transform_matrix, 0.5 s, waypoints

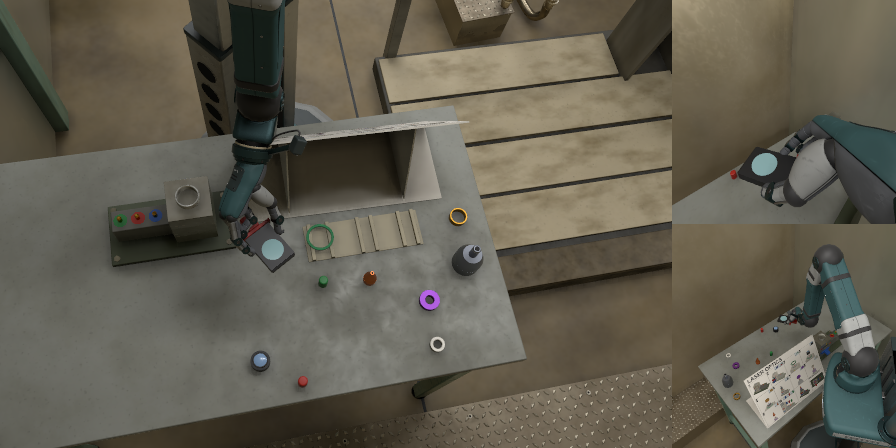R 372 -426 257, 63 -9 -77, -14 -99 0, 29, tips 15 16 124, 15 75 125, 6 45 63. Base. Camera 647 -678 1296, -18 32 -93, 75 65 8
matrix: 0.761 -0.142 0.633 0.372 -0.112 -0.990 -0.088 -0.426 0.639 -0.004 -0.769 0.257; gripper: 0.029; thumb: 0.015 0.016 0.124; index: 0.015 0.075 0.125; middle: 0.006 0.045 0.063
base: 0.000 0.000 0.000

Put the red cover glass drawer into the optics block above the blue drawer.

matrix: 0.706 -0.392 0.590 0.226 -0.304 -0.920 -0.248 -0.414 0.640 -0.005 -0.768 0.263; gripper: 0.014; thumb: 0.016 0.032 0.121; index: 0.017 0.059 0.122; middle: 0.006 0.045 0.062
